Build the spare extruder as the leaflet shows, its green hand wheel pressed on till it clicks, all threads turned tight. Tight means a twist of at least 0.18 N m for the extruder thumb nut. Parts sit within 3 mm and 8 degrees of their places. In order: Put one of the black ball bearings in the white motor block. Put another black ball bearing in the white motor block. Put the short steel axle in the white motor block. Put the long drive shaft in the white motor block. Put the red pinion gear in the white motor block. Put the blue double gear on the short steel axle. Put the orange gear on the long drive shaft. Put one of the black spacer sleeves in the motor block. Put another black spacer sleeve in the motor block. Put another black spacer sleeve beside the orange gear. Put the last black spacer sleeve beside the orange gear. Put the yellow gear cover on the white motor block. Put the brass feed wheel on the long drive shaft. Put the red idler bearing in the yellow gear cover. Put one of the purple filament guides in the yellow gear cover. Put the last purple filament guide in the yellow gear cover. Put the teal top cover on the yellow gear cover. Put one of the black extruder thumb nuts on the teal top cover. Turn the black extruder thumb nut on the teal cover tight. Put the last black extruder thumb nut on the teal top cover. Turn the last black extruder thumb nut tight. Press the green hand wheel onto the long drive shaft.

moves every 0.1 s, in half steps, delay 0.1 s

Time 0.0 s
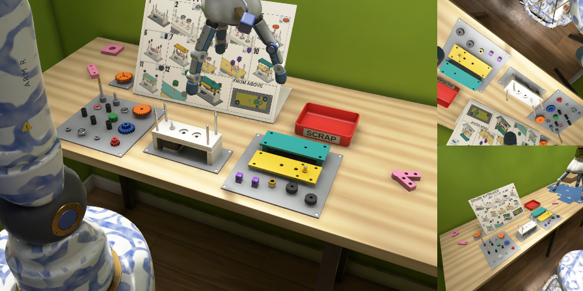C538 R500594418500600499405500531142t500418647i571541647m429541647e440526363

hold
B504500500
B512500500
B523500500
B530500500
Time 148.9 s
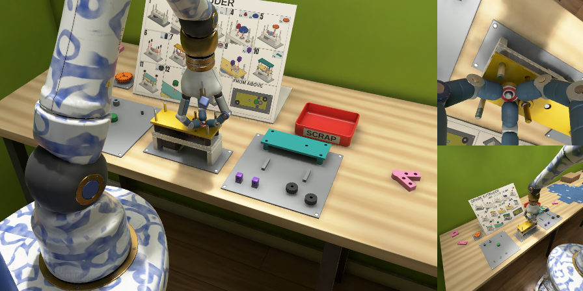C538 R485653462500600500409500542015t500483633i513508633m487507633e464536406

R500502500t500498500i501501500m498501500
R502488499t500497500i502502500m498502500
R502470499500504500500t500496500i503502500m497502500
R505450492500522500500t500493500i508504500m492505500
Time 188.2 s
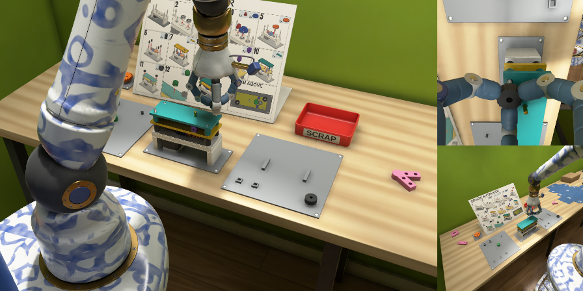C538 R492644465500600500418500443020t500481632i515509632m485508632e471536400

hold
R499500498
hold
R500500500
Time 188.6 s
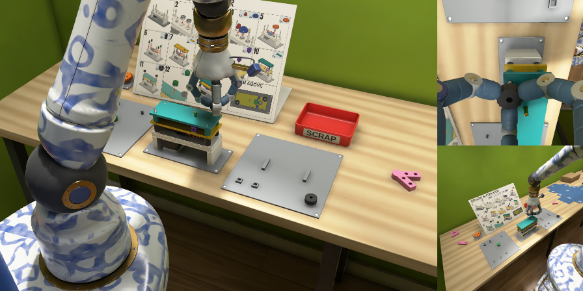C538 R492644465500600500418500443020t500481632i515509632m485508632e471536400

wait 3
R500502500
R499506498
R499508498503500501500
R500508500
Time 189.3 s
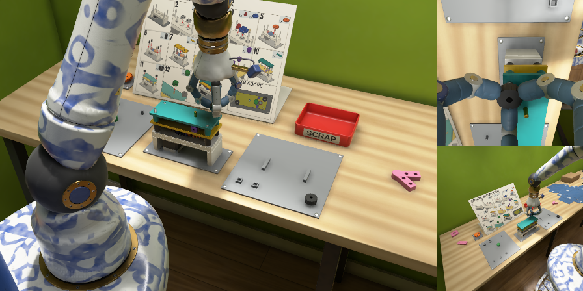C538 R492645465500600500418500443020t500481632i515509632m485508632e472536400

R500508500
R500508500
R500508500
R500508500
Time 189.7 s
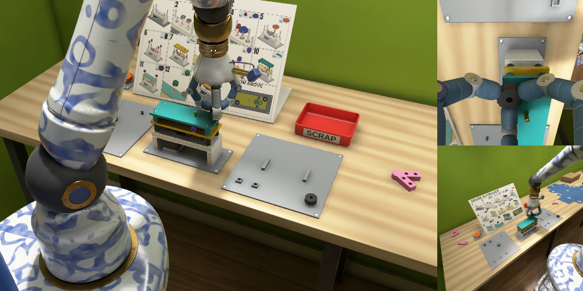C538 R492647465500600501418500443020t500481632i515509632m485508632e472537400

R500506500
hold
Ri494495496m508496495
hold
R500500500
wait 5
R500500500498514501500t500506496i492495495m509496494
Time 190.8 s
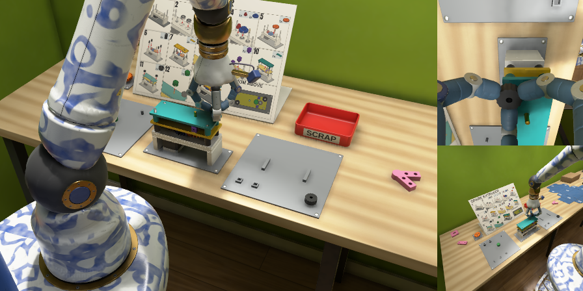C538 R492648465500600501418500443020t500481632i515508631m485508631e473537401

R502500499497532499500t500508495i491494494m510495493
R502502499500564500500i490494494m511494493
R502502499500592500500
R500500500501606502500
